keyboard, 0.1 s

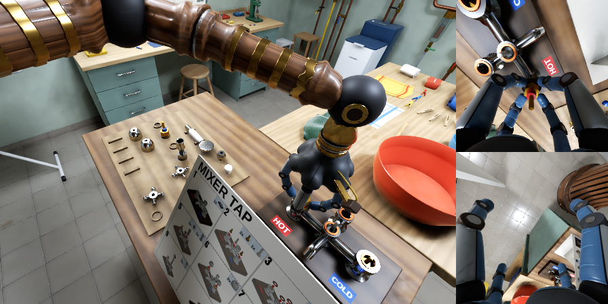R 298 246 -368, 0 100 0, -41 0 91, 195, tips 0 -110 179, 109 0 179, 0 109 179, -109 0 179. L 211 464 298, 0 100 0, -61 0 -79, 39, tips 0 30 179, 28 0 179, 0 -29 179, -29 0 179. Base. Camera 569, 3 71 70, 100 -4 0

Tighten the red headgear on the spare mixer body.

L> q10
